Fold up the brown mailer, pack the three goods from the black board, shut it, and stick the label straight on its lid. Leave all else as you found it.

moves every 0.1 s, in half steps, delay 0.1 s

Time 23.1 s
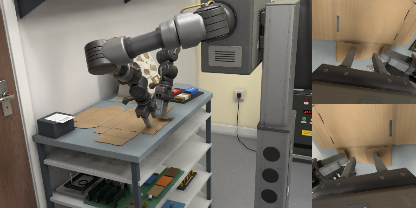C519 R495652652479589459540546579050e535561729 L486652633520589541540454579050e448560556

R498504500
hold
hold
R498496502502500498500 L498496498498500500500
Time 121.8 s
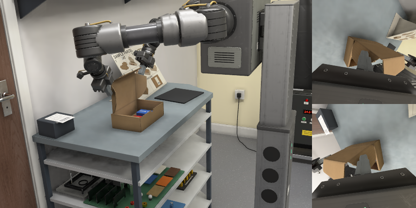C519 R470616691467582453543557570000e549538743 L441616635517582555530442576000e444543538

R496500478 L515500517
R497500484 L509502513
R497500488 L509502509
R505502490 L512502503
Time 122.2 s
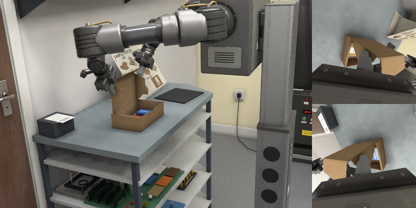C519 R470616687467582453543557570000e548538742 L444616637517582555530443576000e444544540

R513504485 L520504499
R519506483 L526506494
R523508482 L528508494
R529512480 L533512492
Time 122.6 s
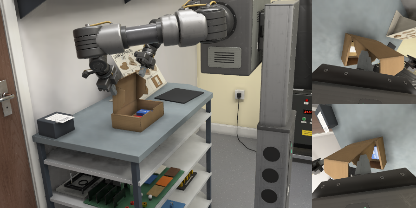C519 R472617686467582454543557570000e549538743 L446617636517582555530443576000e444544539

R534516477 L539518487
R538522475 L545524485
R540528473e515516507 L547528485e503516488
R540534473e512518505 L545534485
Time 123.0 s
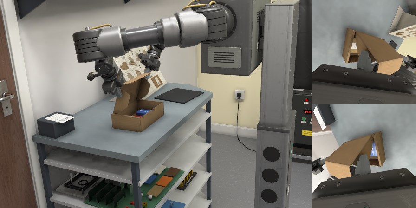C519 R478619683466582454543557570000e552541745 L452619633516582555530443576000e445547535

R536538475 L541538487
R533540480 L537542487
R529542482 L533542490
R523540484 L527540492
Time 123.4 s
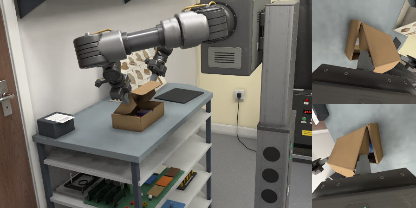C519 R485626679466582454543557570000e555545746 L460626630517582555530443576000e445551533

R519540485 L524540492
R513534487 L518534495
R509528489 L514530497
R506516494 L508518499
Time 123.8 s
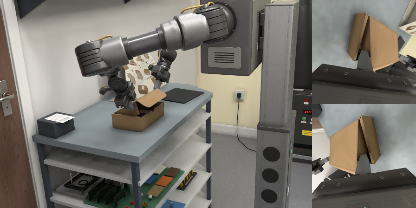C519 R489634677467582453543557570000e556550745 L464634628517582555530443576000e447556531

hold
hold
hold
R505494508500498502500 L495498492500504500500
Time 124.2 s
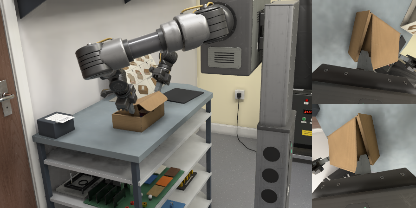C519 R490636677467582453543557570000e556551745 L465636628517582555530442576000e447558531

R510484521500496502510 L487496483500506502500
R515464537504504500507 L466492476500508504500
R517448543506516496511 L448490478496508506500
R515432535507536487500e517440513 L427488493492508507500
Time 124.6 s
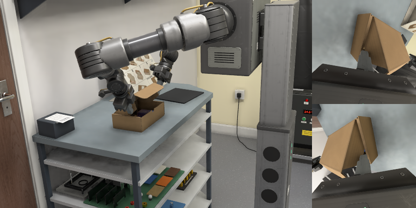C519 R492633680466582454542557571000e560549747 L462635625518582554533443575000e447556529

R509424519507552479515 L417492512486508505500
R502420506508564475500 L412500534482506503500
R498424496508570475509 L415508548480504503500
R490434479509574479500 L426516562482502503500
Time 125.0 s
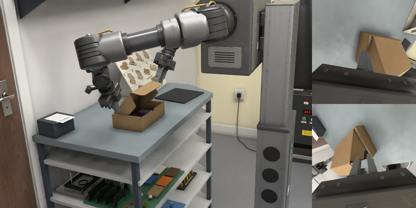C519 R494618685464588469568548555019e560537748 L447634627518586547539450577000e445551537

R485446463507576483508e391418430 L441520570482502503500
R478454445507576487500 L463524577484502503500
R473462438507574489503 L484524581486500505500
R469474426505570492500 L510528583490500505500
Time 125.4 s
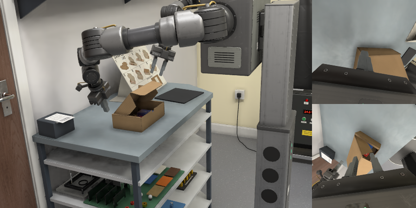C519 R491607679464593491592537516036e541521737 L435637640518591536541460582000e446549562

R464488416504566496500e387444356 L528528586494500504500
R462502413502558500500e405448347 L540526579496500502500
R462510415502552502500e423458353 L539520571496500502500
R469510434500538502500e450482393 L530514550
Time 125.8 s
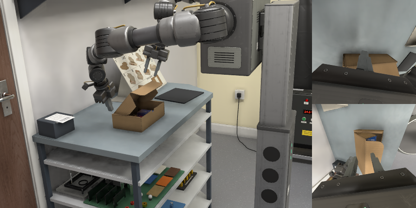C519 R484604664468594509591534475039e518510709 L439642656516593532542464583000e454552583

R481506457500524500500 L518508531
R491502481 L507506516
L505502508500500502500
hold
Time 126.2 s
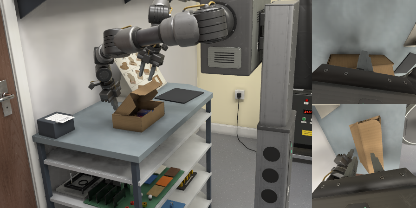C519 R480605654470594516584534458039e511508693 L443645664516594531542466584000e459554592

hold
hold
hold
hold
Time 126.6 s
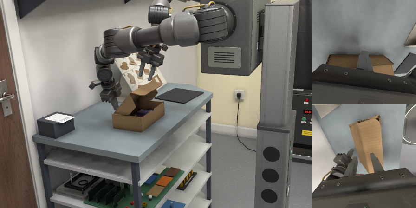C519 R480605654470594515584534458039e511508693 L443645664515594531543466584000e459554591

hold
R500500500 L500500500
hold
R498500500
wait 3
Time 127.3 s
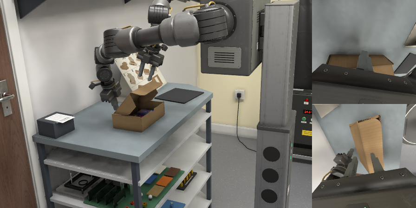C519 R479605654470594515584534458039e511508693 L443645664515594531543466584000e459554591

R502518502 L522504504
R502536506500502502500 L543508507
R502540506 L542508505
R498530504 L524504498
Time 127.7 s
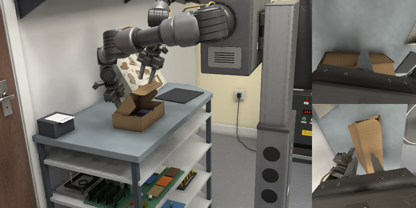C519 R479610654469594516584535458039e510511693 L448646665515594531543466584000e458555591

R500526500
R504528498 L504500498
R506530498
R504532498
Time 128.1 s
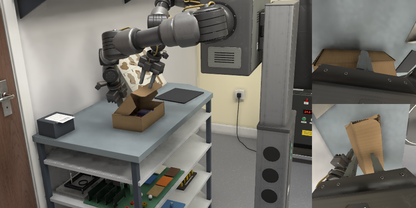C519 R480615655469594516584535458039e509516693 L450646664515594531543466584000e458555589

R502536500 L500500500
R498538500
R494534502
R490528505
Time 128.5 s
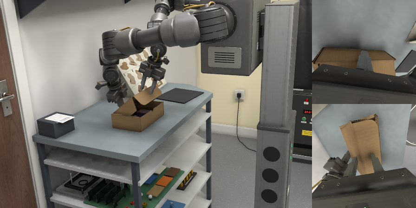C519 R480622654469594516584535458039e508521693 L450646664515594531543466584000e458555589

R486520507
R486518507
R492522505e498514498
R500530500500500500503e496522494
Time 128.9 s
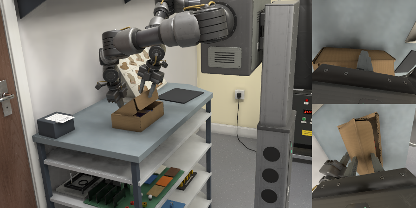C519 R478626655469594515584534458039e507525693 L450646664515594531543466584000e458555589

R506536498e496526494
R506538498500500502505e496530494
R504534498
R504530498500500500518
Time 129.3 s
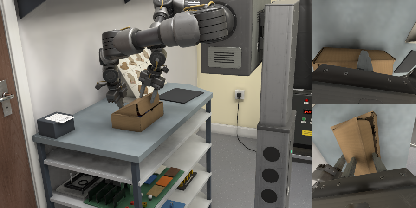C519 R480632654470594515584534458048e507530692 L450646664515594531543466584000e458555589

R512520493495500492500
R521510488493500484512
R525510488493500486500
R521516490
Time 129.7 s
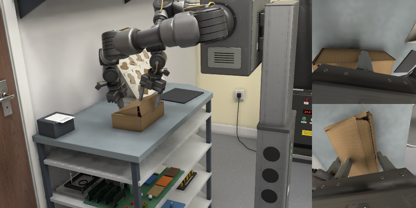C519 R482635653475596513586528457075e507533693 L450646664515594531543466584000e457555589

R516526493
R510528495
R506528498
R504526498
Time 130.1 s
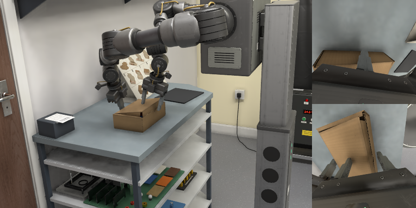C519 R485640652476596512586527456075e506536693 L450646664515594531543466584000e457555589

R504522498
R502518498
R502512500
R502508500
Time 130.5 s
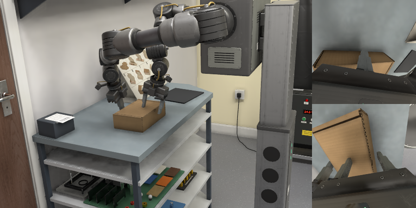C519 R485644652476596512586527456075e506540692 L450646664515594531543466584000e457555589

hold
hold
R502486500498500496500 L492486499498496500500
R502466504498500494497e503466510 L481468493496490502500e492468497
R499438514494500494500e510442529 L465438487494482504500e483450489
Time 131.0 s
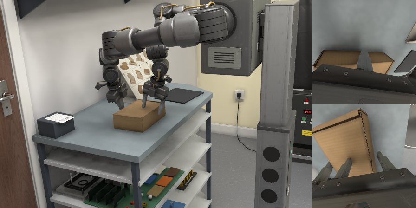C519 R485644652477597512586526456075e506540693 L450645664515594530542466584000e457555589

R494424527490498495486 L454420477496474506510
R480430554482498495500 L441414462506464504507
R466450579474498498487 L436426445520456501510
R453468600468498498500 L426438425534446498500
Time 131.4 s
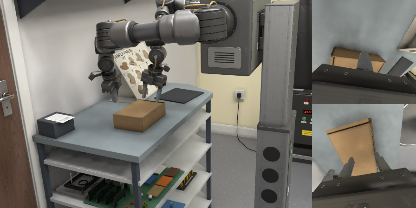C519 R484631657480598505587520456061e511529703 L441631660507595531528468590000e452546582

R445476604464496501486 L426448415544442497512
R446480606464496503500e585508600 L425460409548440499500
R447478604466496502488 L427474407550440498507
R451478604468496502500 L427494407550438498500e524564336
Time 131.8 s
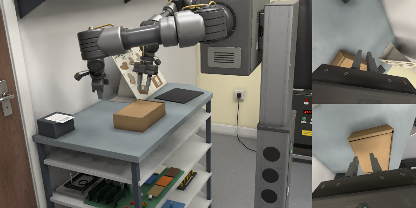C519 R474625677480596482588509454034e528529727 L426620644491583554494445583016e445549548

R453482598468498502496 L423514405552438498505e539570351
R465488573476498502500 L425526411550440498500
R477492548484500501500 L432530415546444499500
R489496521 L447522434536456499500
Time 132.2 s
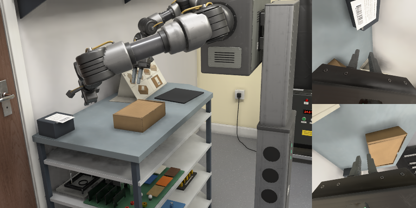C519 R465622696480590462589501455018e536532734 L412621627466563570465422552028e450561519

R496498506498500502500 L467516454524472500500
L482506479512486501500
L496504494504494502503
hold
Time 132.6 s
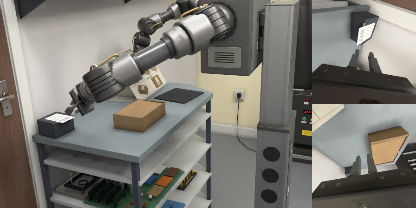C519 R464621698479589459589501455018e536532734 L404624617450550571455415528028e456569510

L502502502500500500500
hold
L500500500
hold
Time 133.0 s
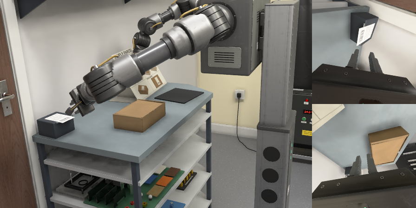C519 R464621698479589459589501455018e536532734 L404624617450550571455415528031e457570510

hold
hold
L494522504504500506500
L487546509507500510500
L477570514509500513500
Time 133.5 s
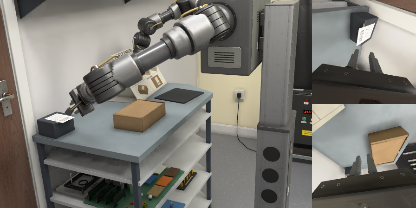C519 R464621698479589459589501455018e536532734 L403625617449549571456414527031e457571510

L465570519509500515497
L460556523
L458532525502500506500
L465508521e491504539
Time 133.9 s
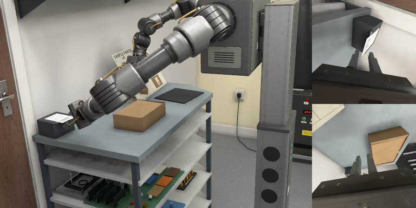C519 R464621698479589459589501455018e536532734 L397638621446540574463410523028e459582519

L479502514500498500484e492498527
L488496507500498500500e493496513
L496496502500500500486
L500494500
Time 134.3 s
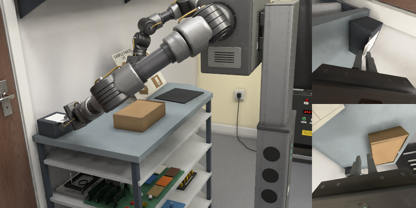C519 R464621698479589459589501455018e536532734 L392639624445540574464409522012e458582525

L502500498
L502506498
hold
hold
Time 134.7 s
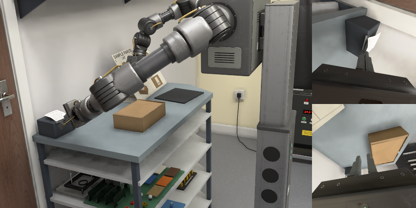C519 R464621698479589459589501455018e536532734 L392637624445539574465409522000e457581524

L502496498
L504482498
L510456493
L515432491
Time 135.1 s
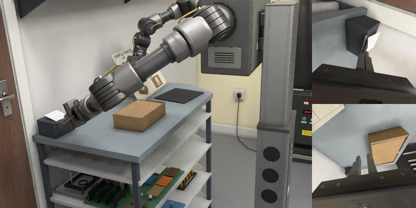C519 R464621698479589459589501455018e536532734 L392636624445539574464409522000e457580523

R502498500 L531414488
L546412493500500500500
L567432507500498500500
L584458526e501490488
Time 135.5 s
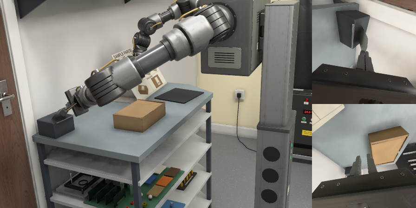C519 R464621698479589459589501455018e536532734 L397621622445540574464409522000e456573515

L601480543500498500500e501508510
L610490552500498500500
L616498556500498500500
L614500554500496500500
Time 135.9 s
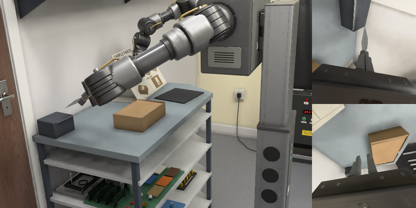C519 R464621698479589459589501455018e536532734 L416615629444540573464409522000e456574515

L614500554
L614502554500496500500e519562565
L612504554
L612510556502496500500
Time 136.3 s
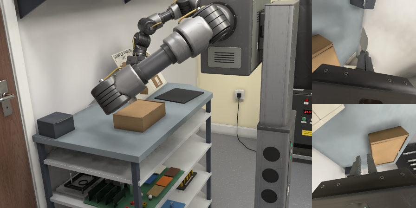C519 R464621698479589459589501455018e536532734 L439615639442540571463409521000e459585525

L612514556
L614516554500496500500
L608514550e611602620
L602516549e640604604
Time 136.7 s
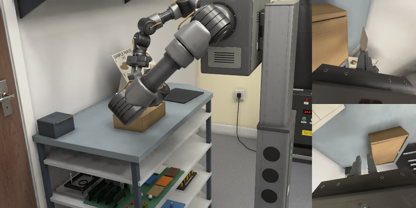C519 R464621698479589459589501455018e536532734 L461617650441540571463409520000e471602544

L573512537500496502500e631582569
L548506523e603556539
L519500509
hold
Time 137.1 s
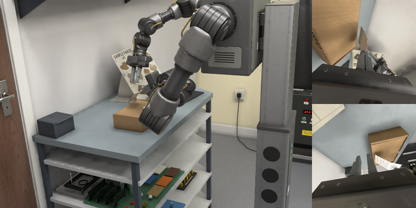C519 R464621698479589459589501455018e536532734 L477620658440540569462410520000e494618559

hold
hold
hold
hold
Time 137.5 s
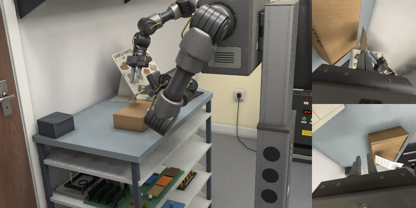C519 R464621698479589459589501455018e536532734 L478620658440540569463409520000e496619559

hold
R504506474510500493500 L502512498500498500500e512506493
R508512447521500488500 L504524498e517512485
R510518421529500486500 L504532498e520514478
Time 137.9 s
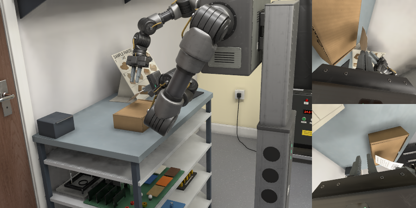C519 R464621697480590461589500455018e535532734 L478620658440540569463409520000e497619559

R512522415531500486500 L504530494e516512477
R509528409529500486500 L510536493
R507530409527500486500 L517542491
R506536411523500488500 L519548491
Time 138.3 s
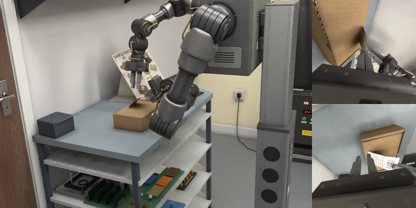C519 R466626681489597480589501455018e523529721 L479627657439540569462409519000e501622555

R504540417519500491500 L517546491
R502542440514500493500 L512540493
R499540462510500495500e470520444 L508534497
R501540484 L504522500
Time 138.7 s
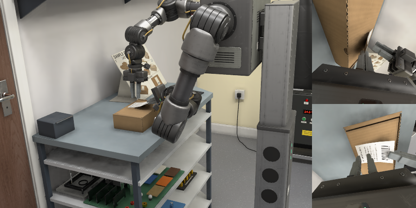C519 R466633665496600493589501455018e511533704 L482636655439540569463409519000e503623551

R502536496
R500528500500500500500
R500522500 L500500500500500500512
R500512500 L498496502
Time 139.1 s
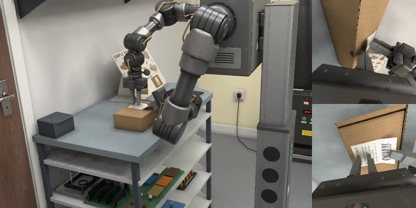C519 R467641663497600495589500455018e509538699 L482638655439540569462409519000e504624551

R500512500500500502500 L496490502500500500514
R500512500502500506500 L500490500
R500512500505500510500 L508494495
R500512500505500510500 L519498487
